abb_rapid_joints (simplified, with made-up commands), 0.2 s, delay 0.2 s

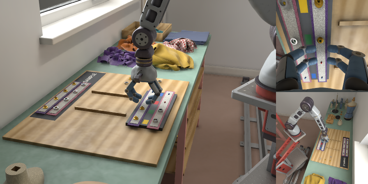R joints 60 40 120 0 20 2, 516 -408 45, 0 0 -100, 48 -88 0, 25, tips 19 -21 130, 18 21 130, -18 20 131, -18 -20 131. Torso joints 417. Base. Camera 1322 361 581, -65 -64 -41, -71 71 0
MoveAbsJ [59.9,40.1,119.6,0.1,20.2,1.6], v10, fine, tool0;
g_MoveTo 25.5;
Set_thumb [18.6,-20.8,130.5];
Set_index [18.4,20.7,130.5];
Set_middle [-18.4,20.1,130.7];
Set_ring [-18.4,-20.4,131.0];
Set_torso [416.8];
Set_base [0.0,0.0,0.0];

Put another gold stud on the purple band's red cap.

MoveAbsJ [69.0,41.3,115.5,0.1,23.1,-7.5], v300, fine, tool0;
g_MoveTo 25.2;
Set_thumb [18.6,-20.7,130.5];
Set_index [18.4,20.9,130.4];
Set_middle [-18.4,19.8,130.5];
Set_ring [-18.4,-20.5,130.9];
Set_base [-0.1,0.0,0.0];
